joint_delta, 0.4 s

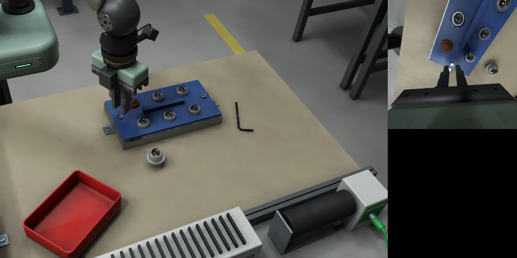R joints -35 27 -3 104 2 49 91, 460 272 70, 0 0 -100, 86 51 0, 16. Torso joints 482. Camera 1154 51 751, -60 36 -71, 42 90 9

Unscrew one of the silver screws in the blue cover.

R500520501512502468498500
